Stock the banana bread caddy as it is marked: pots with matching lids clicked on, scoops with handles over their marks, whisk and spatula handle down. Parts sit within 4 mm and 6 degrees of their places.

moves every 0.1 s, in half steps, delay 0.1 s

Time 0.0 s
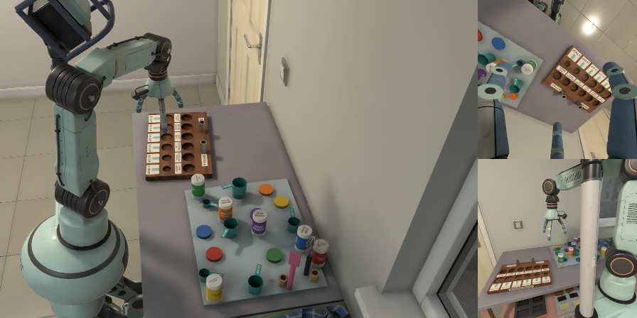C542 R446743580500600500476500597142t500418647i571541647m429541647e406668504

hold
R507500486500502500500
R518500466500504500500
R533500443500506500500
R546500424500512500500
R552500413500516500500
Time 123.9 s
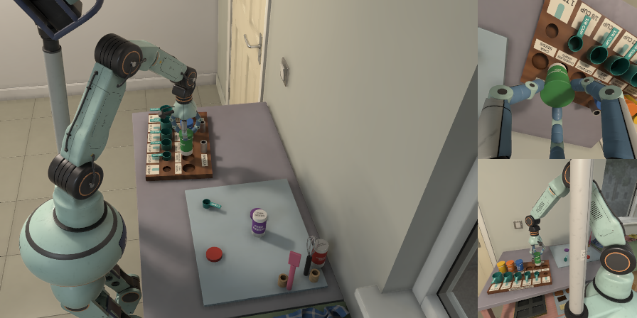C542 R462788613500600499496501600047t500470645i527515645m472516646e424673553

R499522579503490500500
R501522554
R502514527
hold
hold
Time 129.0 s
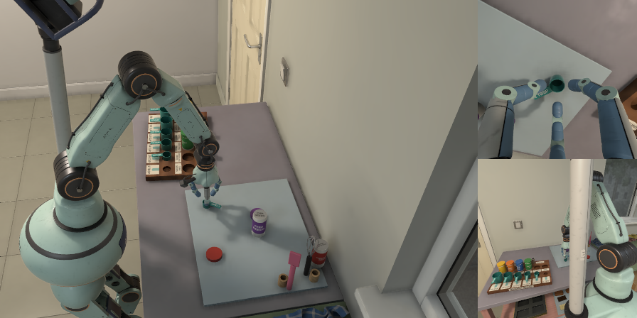C542 R484811550499600501488499599040t500472647i524514647m476514647e442675532

hold
R500502500
R503516503
R504530505
R503534503
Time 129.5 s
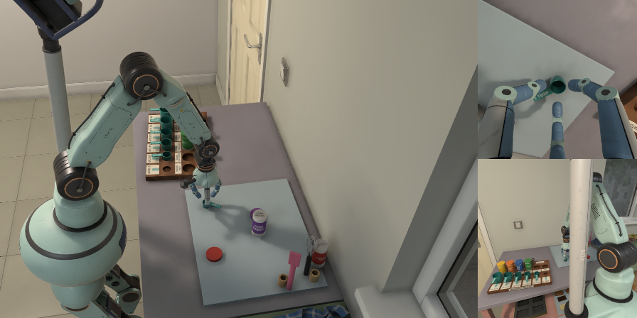C542 R484814551500600500488500599040t500472647i524514647m476514647e443676533

R501532502
R500520500
hold
hold
Rt500506500i495497500m506496500
Rt500503499i498499499m502498499
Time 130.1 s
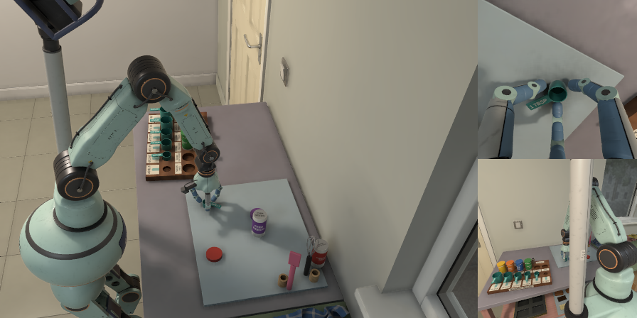C542 R484819551500600500488500599040t500472647i524514647m476514647e447679535

Rt500505499i494497498m507496498
Rt500505500i496498500m505497500
Rt500503501i497499501m503498501
Rt500504501i501500501m500500501
Rt500501499i498499499m503498498
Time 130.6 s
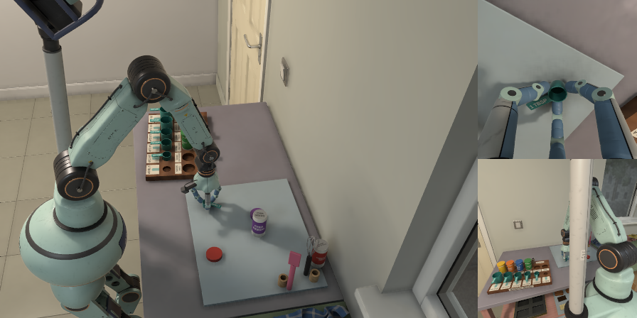C542 R484819551500600500488500599028t500478647i519511647m482511647e447679535

Rt500504497i493496496m508496496
Rt500507496i489493494m511494494
Ri490494495
hold
hold
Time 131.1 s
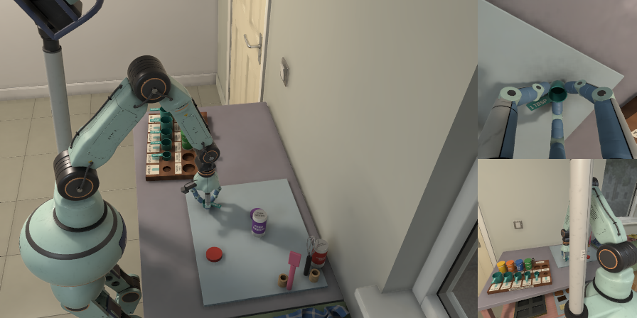C542 R484819551500600500488500599025t500479646i518510645m483510645e447679535

R498482501500504500500m509496496
R497464503500510500500
R494460508500522500500
R489468512500532500500
R486476514500536500500
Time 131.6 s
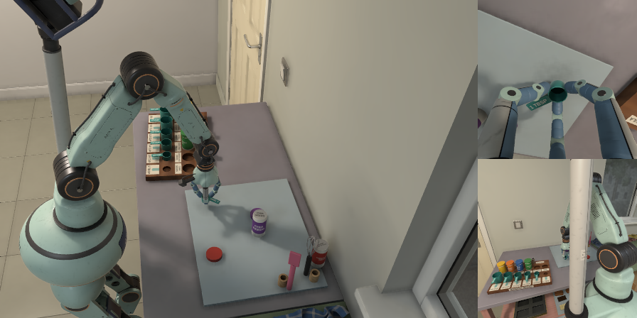C542 R483813552500600500496500600025t500479646i518510645m483510645e443676534

R483482517500538500500
R482488518500538500500
R484490519500536500500
R484492519501536502500
R484494519501538502500
